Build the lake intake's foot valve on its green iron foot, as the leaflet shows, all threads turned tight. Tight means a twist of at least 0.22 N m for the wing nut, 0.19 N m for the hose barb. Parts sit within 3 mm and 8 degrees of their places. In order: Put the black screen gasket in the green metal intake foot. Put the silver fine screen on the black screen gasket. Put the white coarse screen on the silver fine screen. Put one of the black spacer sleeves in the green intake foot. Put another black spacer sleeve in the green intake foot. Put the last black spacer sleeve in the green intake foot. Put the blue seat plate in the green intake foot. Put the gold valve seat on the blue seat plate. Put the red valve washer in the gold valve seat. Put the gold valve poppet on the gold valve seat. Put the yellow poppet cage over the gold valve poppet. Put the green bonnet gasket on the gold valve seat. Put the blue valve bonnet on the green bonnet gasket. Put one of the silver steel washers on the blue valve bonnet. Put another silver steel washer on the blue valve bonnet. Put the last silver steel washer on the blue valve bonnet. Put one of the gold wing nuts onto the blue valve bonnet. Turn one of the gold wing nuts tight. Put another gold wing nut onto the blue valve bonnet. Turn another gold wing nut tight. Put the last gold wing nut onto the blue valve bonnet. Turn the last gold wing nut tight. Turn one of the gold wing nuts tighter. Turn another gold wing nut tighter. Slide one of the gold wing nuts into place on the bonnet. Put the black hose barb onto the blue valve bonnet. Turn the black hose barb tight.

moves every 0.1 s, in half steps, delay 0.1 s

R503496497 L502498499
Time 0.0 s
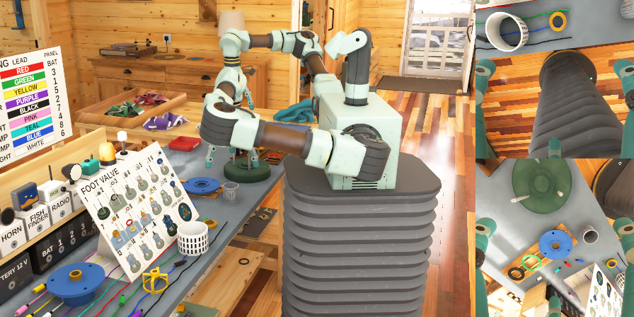C522 R497626713500600500500500400142t500418647i571541647m429541647e567572722 L497640606500600500500500600142t500582647i571459647m429459647e492591537

R502492499 L503492497
R502478499e494482498 L503478497e499482502
R502460499e494464498 L503460497e499464502
R503440497e495446496 L502442499e501446502
R503436497e495442496 L502438499e501442502
R503440497e494444498 L503440497e501446502
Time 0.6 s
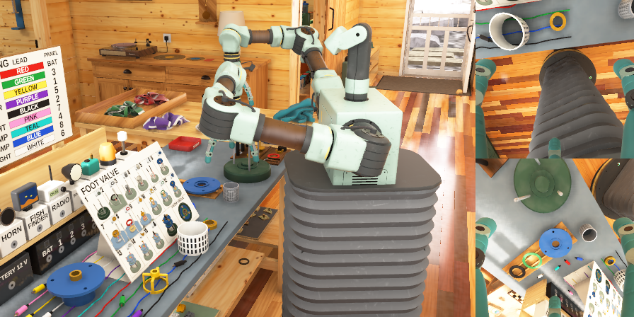C522 R497620713500600500500500400142t500418647i571541647m429541647e567567722 L497635606500600500500500600142t500582647i571459647m429459647e492585537

R503446497e494448500 L503446497e499450502
R503458497e494456505 L501458498e498460501
hold
R502490499
hold
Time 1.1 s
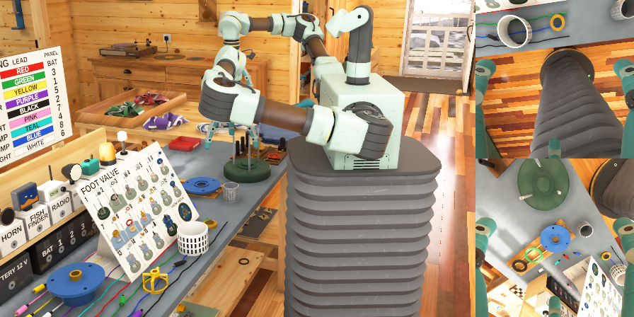C522 R497610713500600500500500400142t500418647i571541647m429541647e567556722 L496625606500600500500500600142t500582647i571459647m429459647e492575537

hold
hold
hold
B500500499
B501497492
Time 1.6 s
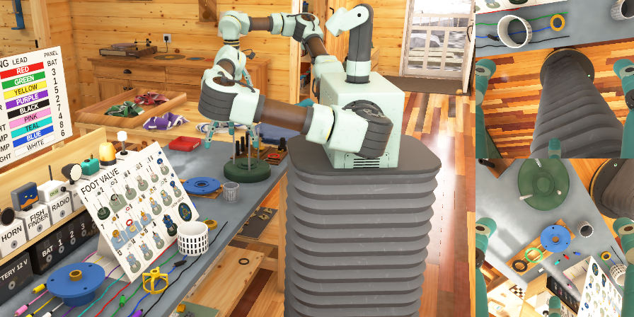C522 R497610713500600500500500400142t500418647i571541647m429541647e567556722 L496625607500600500500500600142t500582647i571459647m429459647e492575537

B502492480
B503487467
B504482455
L505498506 B506478444
B506474435
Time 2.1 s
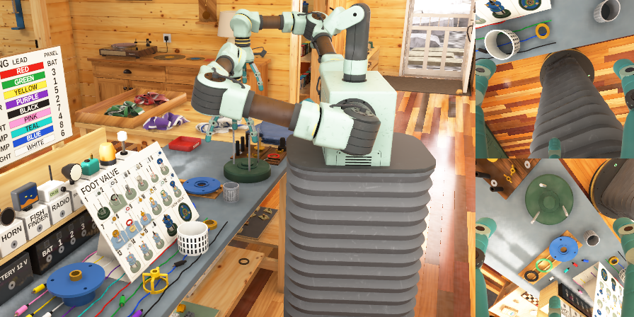C522 R513610732500600500486500401142t500418647i571541647m429541647e584556732 L498625626500600500513500599142t500582647i571459647m429459647e484575558

B506471429
B506470425
R506494495 B507470423
B506470424
B506471428
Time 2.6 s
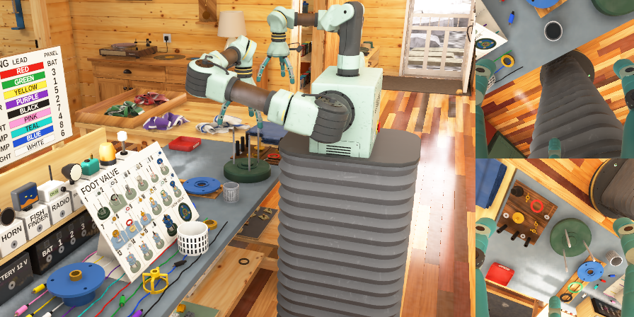C522 R549610761500600500462500407142t500418647i571541647m429541647e614556743 L509625663500600500537500593142t500582647i571459647m429459647e478575595

B506474433
B506477441
B504481451
B503485463
B502490476
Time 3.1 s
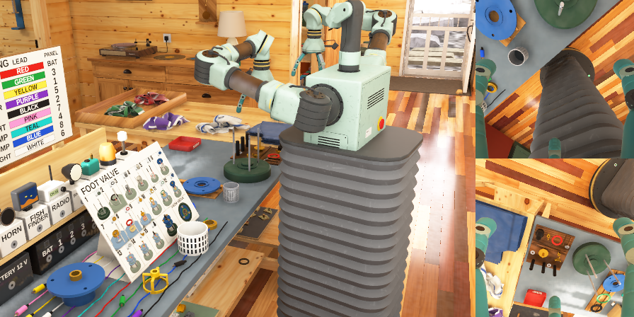C522 R588610779500600500442500418142t500418647i571541647m429541647e650556746 L526625693500600500558500582142t500582647i571459647m429459647e482575638

B502496489
B502498492
B505496484
B510493471
B514489458
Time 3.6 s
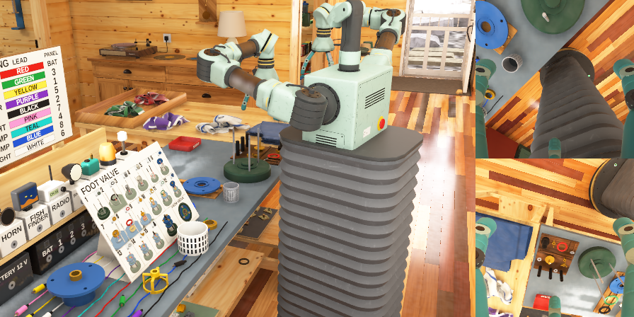C522 R595609780500600500438500421142t500418647i571541647m429541647e655556746 L529625697500600501562499579142t500582647i571459647m429459647e482575644

B517485446
B520483437
B522481430
B523480425
B523480423
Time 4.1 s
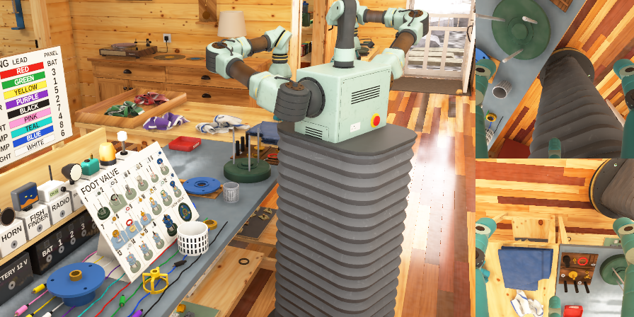C522 R628611791500600500422500437142t500418647i571541647m429541647e677556743 L545625724500600500578500563142t500582647i571459647m429459647e487575679

B523480424
B522480427
B521481432
B519484440
B516487449
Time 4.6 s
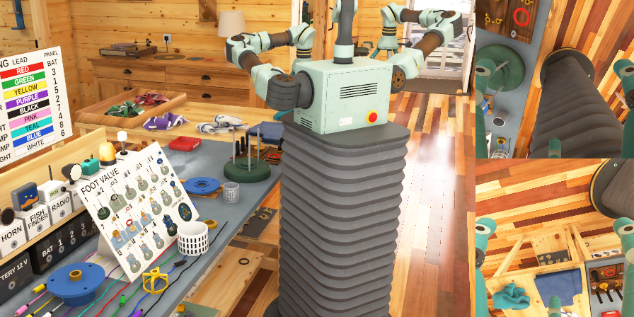C522 R669610790500600500408500460142t500418647i571541647m429541647e704556731 L571625748500600500592500540142t500582647i571459647m429459647e503575721

B512490461
B508493473
B504497487
hold
hold
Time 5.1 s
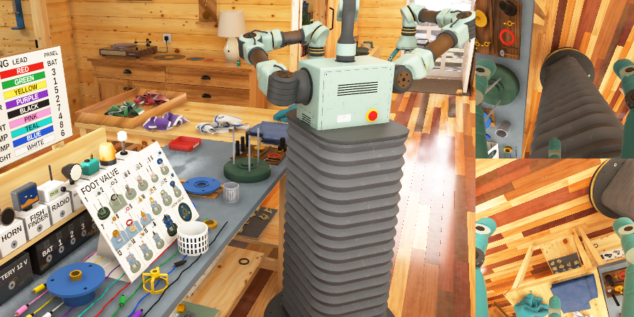C522 R685610787500600500405500470142t500418647i571541647m429541647e715556723 L583625756500600500595500530142t500582647i571459647m429459647e515575739

hold
hold
hold
hold
hold
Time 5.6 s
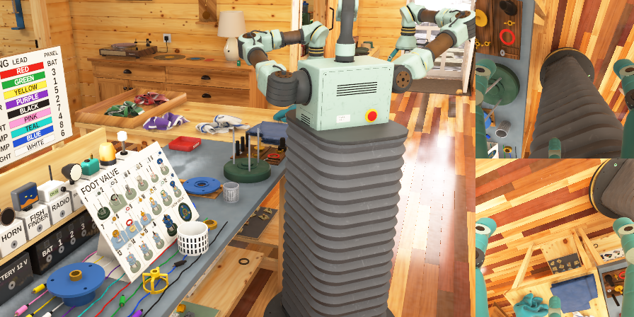C522 R684610787500600500405500470142t500418647i571541647m429541647e714556723 L583625756500600500595500530142t500582647i571459647m429459647e515575739

hold
R497496495 L491482495t500498500i498501500m502501500
L479470492500498500500t500490500i491505500m509505500
L448468485500496500500t500488500i490506500m510506500
L413480477500494500500t500489500i490506500m510506500
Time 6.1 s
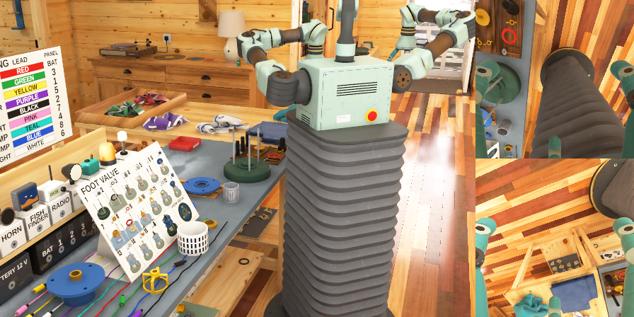C522 R684610787500600500405500470142t500418647i571541647m429541647e714556723 L581622755500600500595500531135t500576647i566462647m434462647e514574738

L386502471500492500500t500492500i491505500m509505500
L372518467500490500500t500494500i490506500m510506500
L368532466500488500500t500495500i496502500m504502500
L368536466500488500500t500495500i496502500m504502500e385538437
L370538466500490500500t500499500i497502500m503502500e389542430
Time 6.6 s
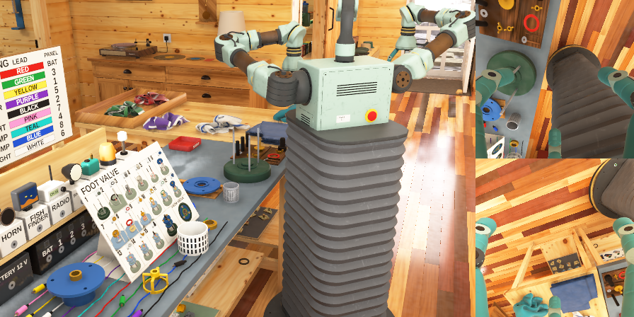C522 R684610787500600500405500470142t500418647i571541647m429541647e714556723 L554625749501600501592499538108t500563647i553469647m447469647e487576726

L372540467499490502500t500493501i483510500m517510500
L372540467499490502500t500498500i499501500m501501500
L370540466499490502500t500495500i495503500m505503500
L368538466500490500500t500500499i507496499m493496499
L368538466500490500500
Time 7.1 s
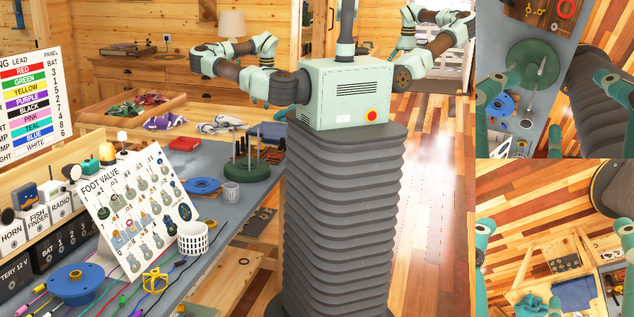C522 R684610787500600500405500470142t500418647i571541647m429541647e715556723 L529633743500600500590500544094t500558647i546474647m454474647e470583712

L370540466500490500500
L372540469500490500500
L372540469500488500500
L370540468500488500500
L370540466499488502500
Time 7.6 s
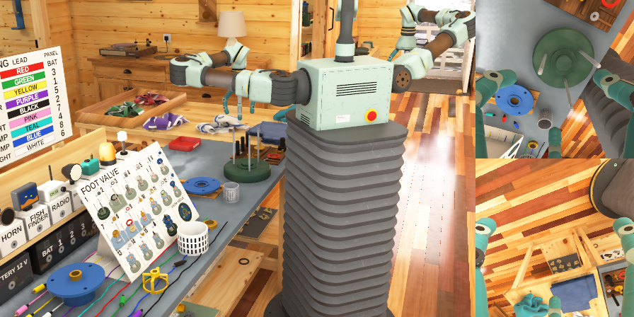C522 R684610787500600500405500470142t500418647i571541647m429541647e715556723 L501642737501600500586499551101t500559647i550471646m450471646e454588687

L370538466499490502500
L370540466499490502500
L370540466500490500500
L370540466500490500500
L372538469500490500500
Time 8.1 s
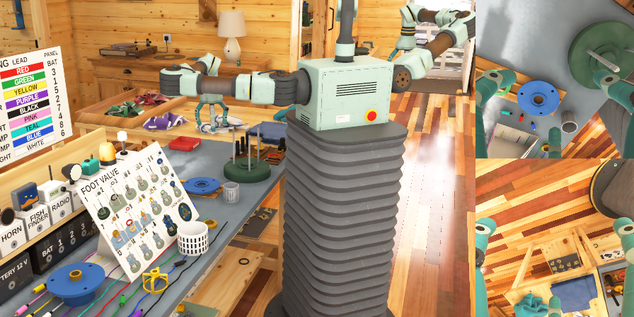C522 R684610787500600500405500470142t500418647i571541647m429541647e715556723 L473651730501600500582499558101t500559647i550471646m450471646e448593666

L372538469501490502500
L372538469501490502500
L370538468501490502500
L370540466499490502500
L372540467499488502500
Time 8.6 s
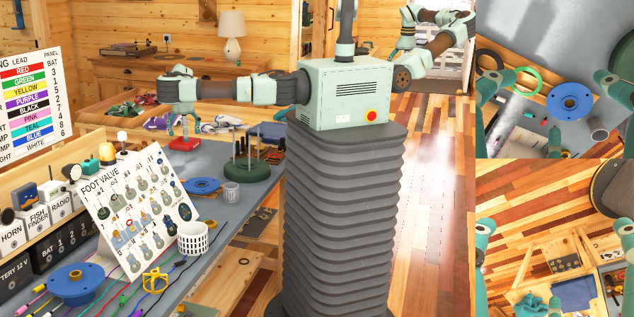C522 R684610787500600500405500470142t500418647i571541647m429541647e715556723 L446660724501600500577499563101t500559647i551471646m450471646e447597654

L372540467499488502500
L374544469502490501500
L378550469502490501500
L388564471501492502500
L401580475499492502500
